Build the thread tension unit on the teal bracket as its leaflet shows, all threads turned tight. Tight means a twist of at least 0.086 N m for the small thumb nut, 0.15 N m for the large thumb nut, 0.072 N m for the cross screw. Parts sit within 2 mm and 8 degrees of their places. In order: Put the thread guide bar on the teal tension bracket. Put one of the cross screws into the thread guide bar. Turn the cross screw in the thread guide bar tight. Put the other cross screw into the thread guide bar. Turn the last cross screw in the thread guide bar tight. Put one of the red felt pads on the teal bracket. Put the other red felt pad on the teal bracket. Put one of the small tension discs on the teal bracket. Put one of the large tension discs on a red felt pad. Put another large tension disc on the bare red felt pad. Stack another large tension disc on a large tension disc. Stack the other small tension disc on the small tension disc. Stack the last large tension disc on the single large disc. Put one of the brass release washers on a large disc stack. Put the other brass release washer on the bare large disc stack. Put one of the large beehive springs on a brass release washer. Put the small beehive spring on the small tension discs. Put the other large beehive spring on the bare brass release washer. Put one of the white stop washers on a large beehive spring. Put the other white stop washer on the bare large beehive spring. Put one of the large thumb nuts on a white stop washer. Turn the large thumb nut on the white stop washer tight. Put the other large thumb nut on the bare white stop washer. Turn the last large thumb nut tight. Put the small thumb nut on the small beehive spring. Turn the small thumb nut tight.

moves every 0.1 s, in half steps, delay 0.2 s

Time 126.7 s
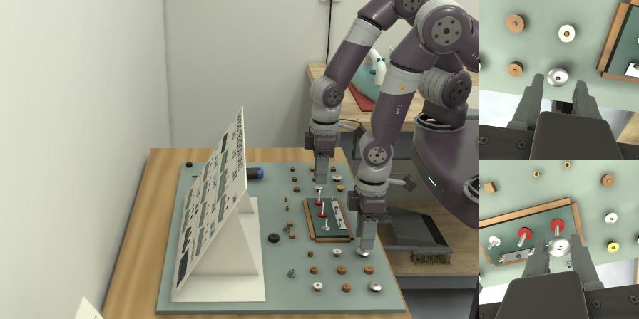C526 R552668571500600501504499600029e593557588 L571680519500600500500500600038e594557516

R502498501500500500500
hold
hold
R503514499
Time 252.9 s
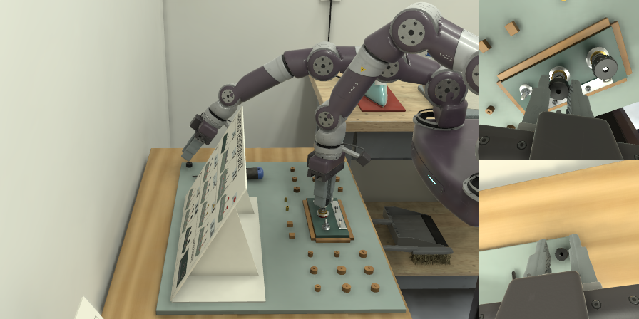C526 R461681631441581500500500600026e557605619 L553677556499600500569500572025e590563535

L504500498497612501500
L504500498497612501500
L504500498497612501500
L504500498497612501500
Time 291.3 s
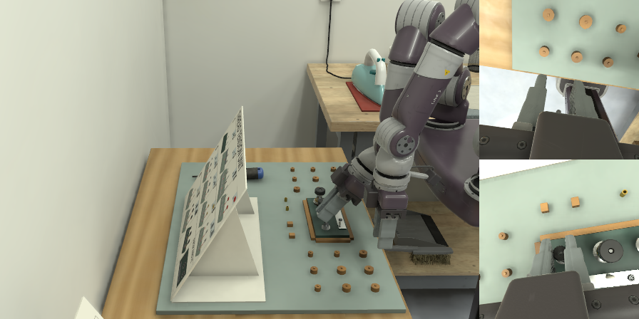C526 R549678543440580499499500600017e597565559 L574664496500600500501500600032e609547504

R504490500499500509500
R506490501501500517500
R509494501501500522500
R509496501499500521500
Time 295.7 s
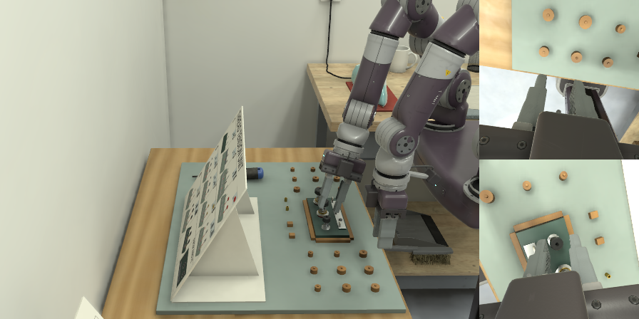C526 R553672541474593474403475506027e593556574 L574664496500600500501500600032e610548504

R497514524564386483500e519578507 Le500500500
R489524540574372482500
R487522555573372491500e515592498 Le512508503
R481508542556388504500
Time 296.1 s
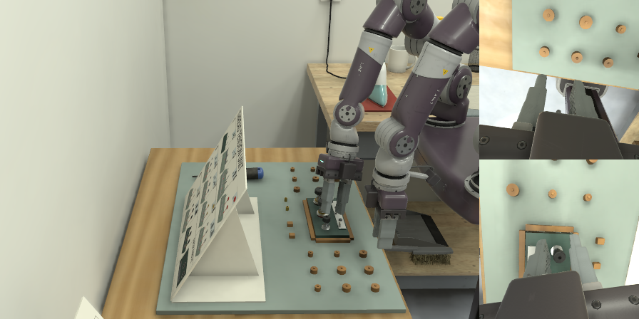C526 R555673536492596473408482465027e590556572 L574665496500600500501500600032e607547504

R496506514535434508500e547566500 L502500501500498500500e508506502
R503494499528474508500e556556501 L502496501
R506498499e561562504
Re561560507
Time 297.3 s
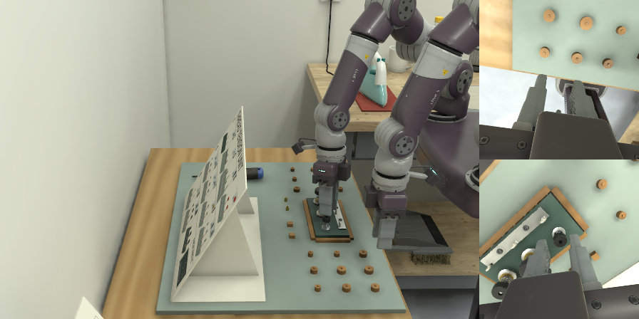C526 R553675543503599489450492414027e583559570 L574665496500600500500500600032e608547504

R502486504496500502500
R502472508491500504500 L503498502500500500495
R507462528487510502500 L497500512500492500500
R511460554485522498500 L489504529500478500500
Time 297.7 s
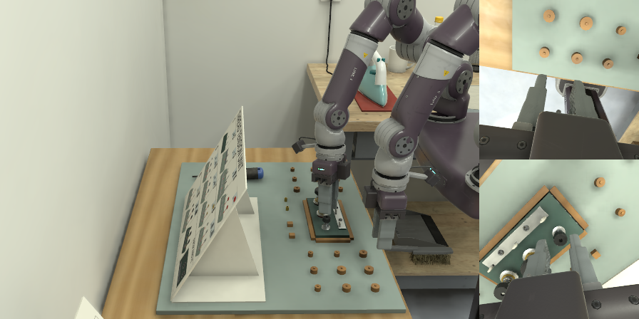C526 R553673543502599486448489415027e583558571 L574665496500600500500500600030e609548504

R517466579487534494500 L480508551499458502500
R521476595491542492500 L469512573501440503500
R526482603493546489500 L463516587502426501500
R525484605494546487500 L459518594502420501500
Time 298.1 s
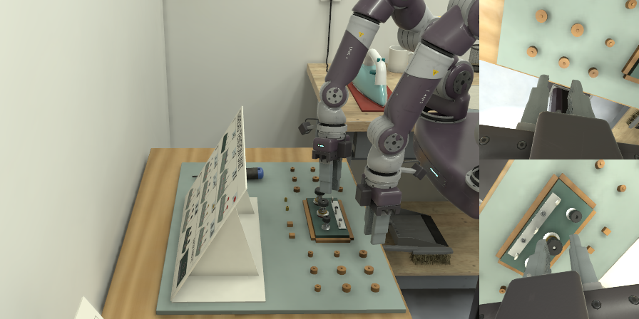C526 R556666555500597476433482428027e587550581 L570666504500600499477501597027e606549506

R527484606493546484500 L458520599503416502500
R528484604493546484500 L458520599503416502500
R528484604495546485500 L460518593503420502500
R528484604496546483500 L463516587503426502500
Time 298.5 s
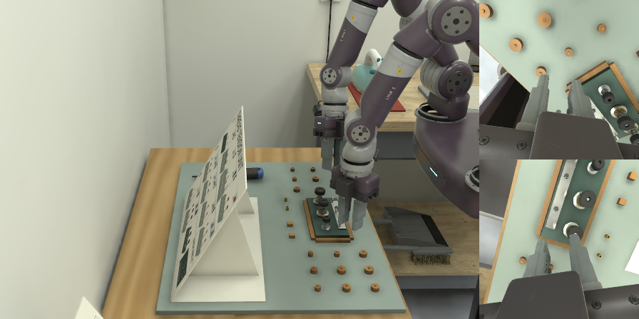C526 R561662577500595470411486456027e590544596 L561671523500600499427501568027e598553516

R526484598494544482500 L472512569503440502500
R524486590496540483500 L481508547503460502500
R520490571497530486500 L490504524503478502500
R515492549499522490500
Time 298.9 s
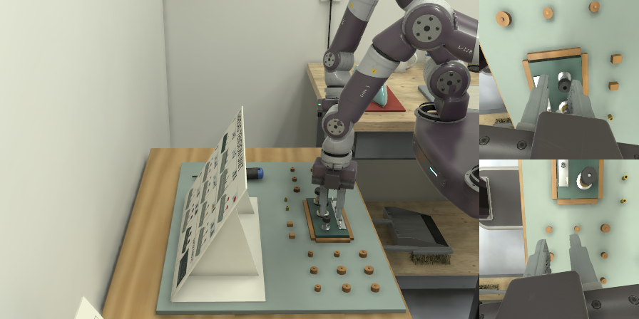C526 R566658598500594465401495488027e594541611 L554674540501600499403501526027e591559526

R509496527501512494500 L500498500502498501500
hold
hold
R501498498500500500500
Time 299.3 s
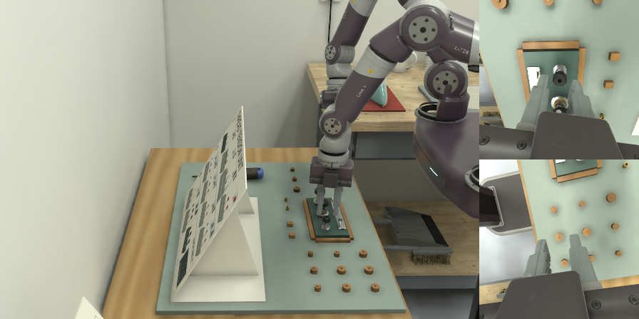C526 R569657607500593463400501502027e597541618 L553675542500600500402500519027e590560527

hold
hold
L502498497
hold
hold
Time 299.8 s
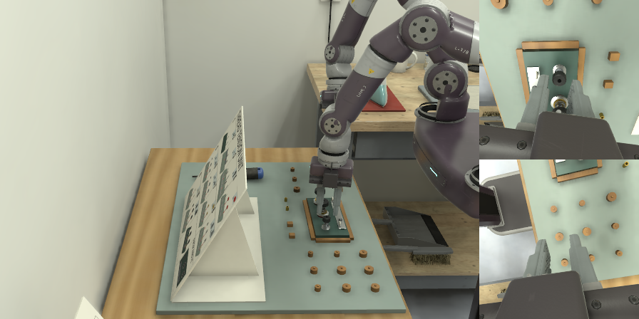C526 R568657607500593463400501502027e597541618 L553675542500600500402500520027e590560527

hold
L501510498
L500522500
L500526500
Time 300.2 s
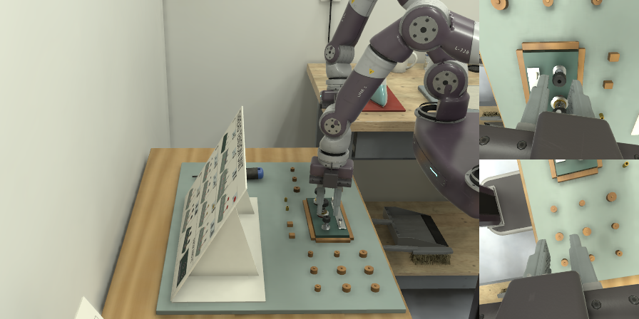C526 R568657607500593463400501502027e597541618 L553675542500600500402500520027e590560527

L503522499
L503512499
hold
hold
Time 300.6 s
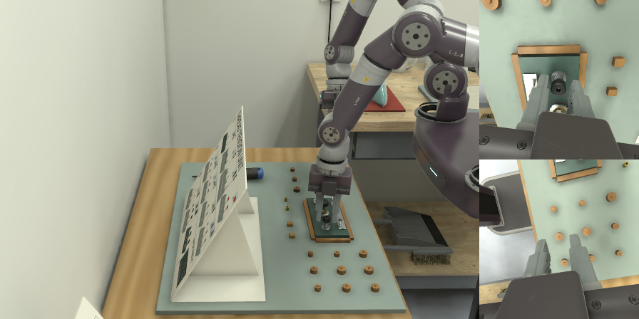C526 R568657607500593463400501502027e597541618 L553680542500600500402500520027e588563528

L503498499500500500483
hold
hold
hold
hold
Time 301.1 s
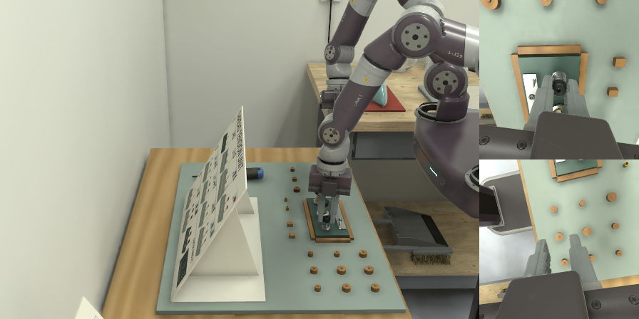C526 R568657607500593463400501502027e597541618 L553680542500600500402500520017e587563528

hold
L501498498500544500500
L501500498500586500500
L501500498499604502500
L501500498499604502500
L501500498498604499500
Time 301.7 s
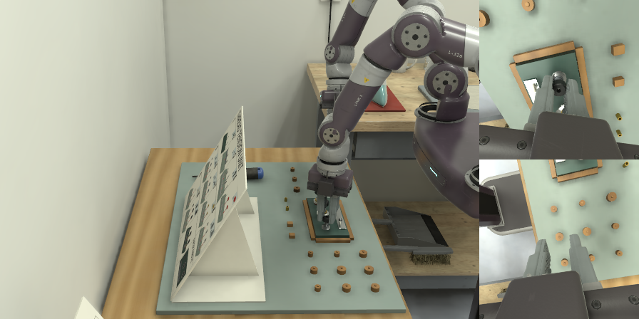C526 R569657607500593463400501502027e597541618 L553680542500600500418500557017e587563528

L501498498498606499500
L501498498500606500500
L501500498499604502500
L501498498499604502500
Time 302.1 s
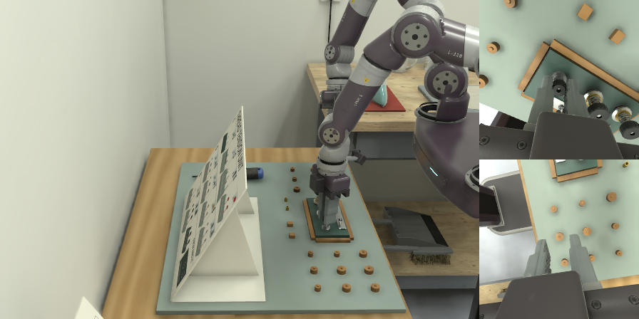C526 R568657607500593463400501502027e597541618 L553680542500600500472500596017e587563528

L501498498497604501500
L501498498497606501500
L501498498498604499500
L500498500500604500500
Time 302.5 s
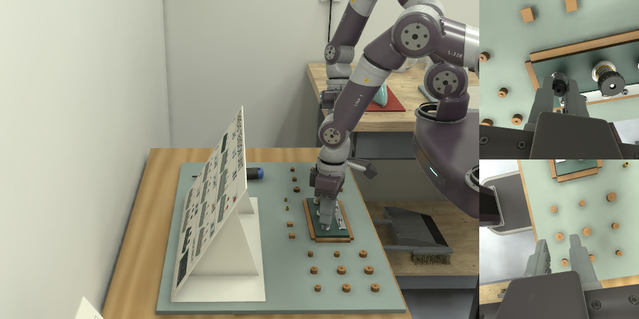C526 R568657607500593463400501502027e597541618 L553680542500600500547500588017e587563528

L500498500499606502500
L502498501499606502500
L503500499499606502500
L503498499500604500500
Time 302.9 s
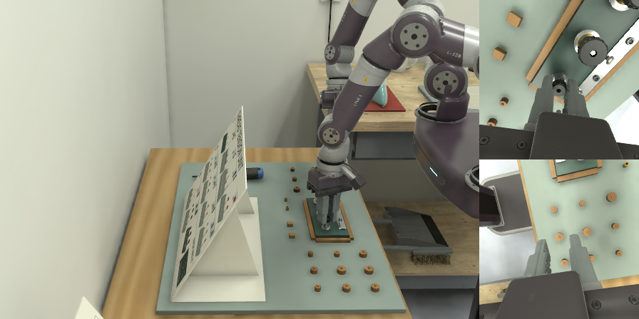C526 R569657607500593463400501502027e597541618 L553680542500600500595500530017e587563528

L503498499500604500500
L503498499500606500500
L503500499499606502500
L503500499499604502500
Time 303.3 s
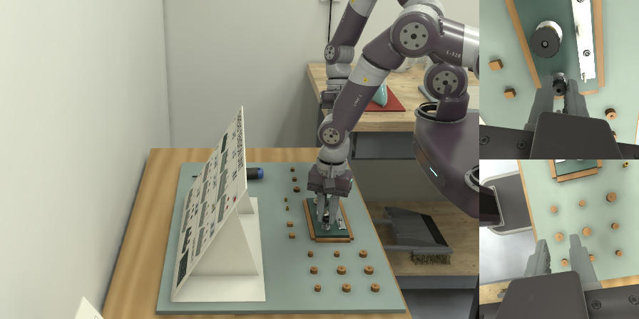C526 R568657607500593463400501502027e597541618 L553680542500600500589500454017e587563528

L503498499498604499500e506506499
Re497502501 L503498499498604499500
L503500499500598500510
L503500499500562500507
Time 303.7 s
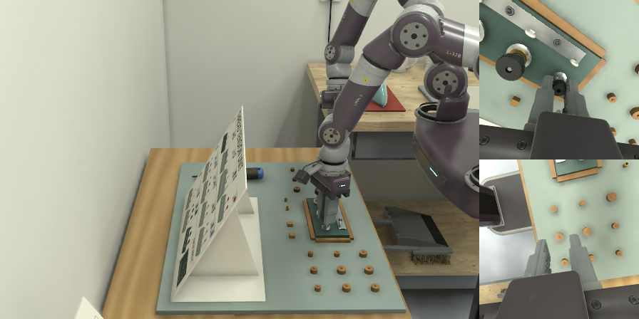C526 R568657607500593463400501502027e597541618 L553680542500600500531500405017e587563528

L503498499500524500500
hold
hold
hold
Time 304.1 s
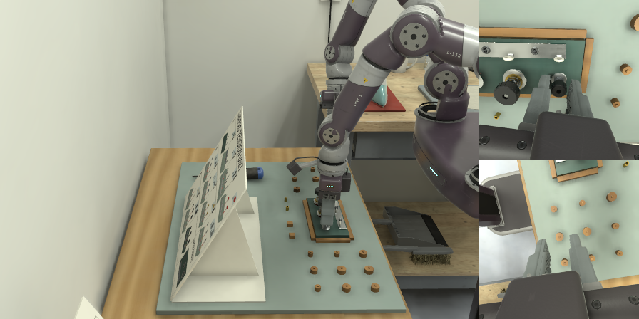C526 R568657607500593463400501502027e597541618 L553680542500600500484500401024e587563528

L501500498500452500500
L501498498502406501500
L501498498502388501500
L501498498500386500500
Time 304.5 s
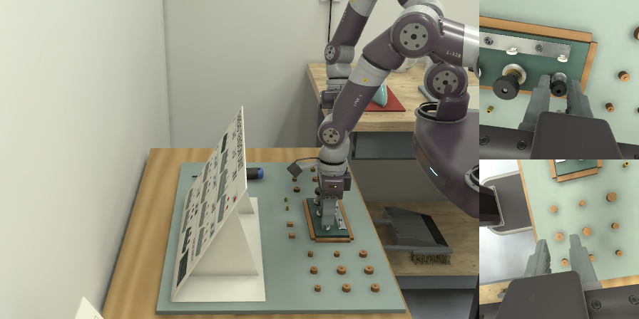C526 R568657607500593463400501502027e597541618 L553680542500600500507500400024e587563528

L503500499500386500500
L502500501500388500500
L503498499502388501500
L501498498502386501500
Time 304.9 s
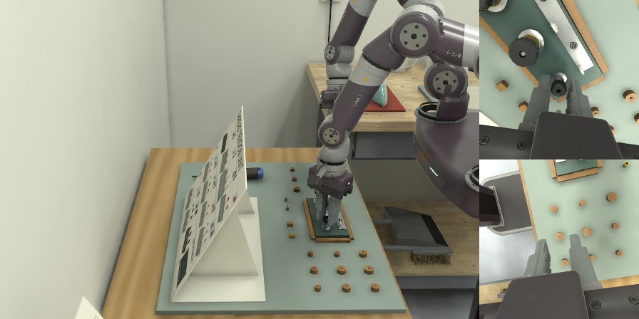C526 R568657607500593463400501502027e597541618 L553680542500600500579500438024e587563528

L501498498500386500500
L501498498501388498500
L503498499503388499500
L503500499502388501500
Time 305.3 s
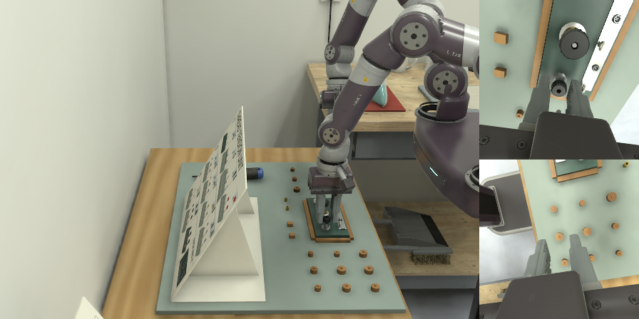C526 R568657607500593463400501502027e597541618 L553680542500600500598500518024e587563528

L503500499500388500500
L503498499500388500500
L501498498502388501500
L501498498502386501500
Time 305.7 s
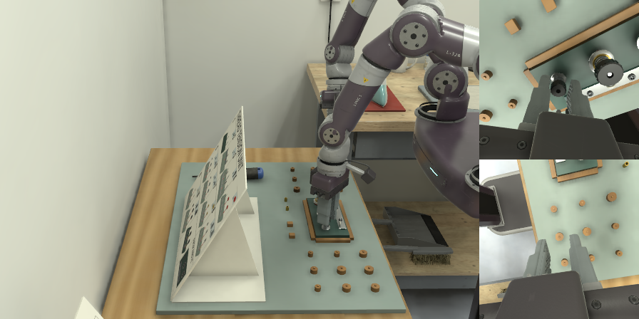C526 R568657607500593463400501502027e597541618 L553680542500600500553500585024e587563529

L501498498503386499500
L503498499503388499500
L503498499502388501500e506504499
L501498498500388500500
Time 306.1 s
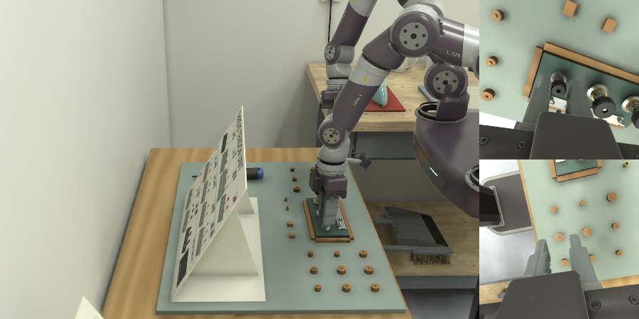C526 R568657607500593463400501502027e597541618 L553680542500600500473500596024e587563528

L501498498500388500500
L500498500502388501500
L503500499502388501500
L503500499502386501500
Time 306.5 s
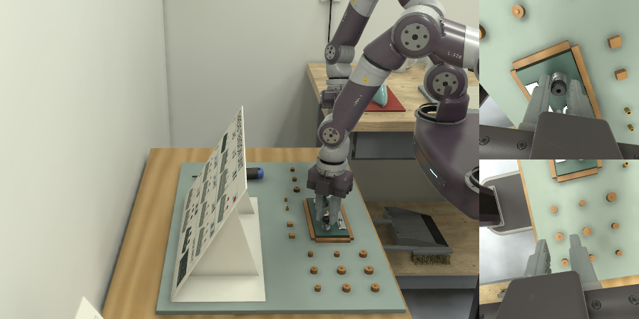C526 R569657607500593463400501502027e597541618 L553680542500600500410500544024e587563528

L501498498502386501500
L501498498502388501500
L503498499500388500500
L503498499500396500500
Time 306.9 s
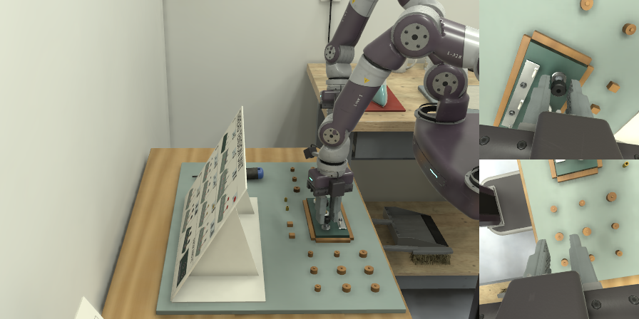C526 R568657607500593463400501502027e597541618 L553680542500600500407500462024e587563528

L501498498500432500500
hold
hold
L502500501502500501485
